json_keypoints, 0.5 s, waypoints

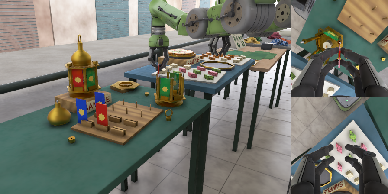R 392 -461 202, 0 0 -100, 61 79 0, 28, tips 19 -22 146, 18 22 146, -18 22 146, -18 -22 146. L 536 -58 177, -1 -1 -100, 80 60 -1, 0, tips 19 7 146, 18 -7 146, -18 -7 146, -18 7 146. Base. Camera -38 878 422, 54 -77 -34, -82 -57 0
{"right": {"points": [391.9, -460.9, 322.3, 376.8, -480.2, 202.4, 406.3, -441.9, 202.2], "thumb": [18.8, -22.2, 146.4], "index": [18.4, 22.3, 146.5], "middle": [-18.4, 22.2, 146.4], "ring": [-18.4, -22.1, 146.4]}, "left": {"points": [536.9, -57.0, 296.8, 544.0, -51.6, 176.7, 528.0, -63.6, 176.9], "thumb": [18.6, 6.7, 145.5], "index": [18.4, -6.8, 146.0], "middle": [-18.4, -6.9, 145.9], "ring": [-18.4, 6.6, 145.7]}, "base": [0.0, 0.0, 0.000]}

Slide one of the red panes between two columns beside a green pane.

{"right": {"points": [392.1, -460.9, 322.2, 376.8, -480.4, 202.3, 406.5, -441.8, 202.1], "thumb": [18.1, -22.6, 146.3], "index": [18.4, 22.6, 146.5], "middle": [-18.4, 22.9, 146.4], "ring": [-18.4, -21.9, 146.4]}, "left": {"points": [535.9, -56.5, 268.4, 543.2, -51.3, 148.3, 527.2, -63.3, 148.5], "thumb": [18.6, -13.7, 133.7], "index": [18.4, 23.2, 126.9], "middle": [-18.4, 22.9, 127.0], "ring": [-18.4, -23.2, 126.9]}, "base": [0.0, 0.1, 0.000]}
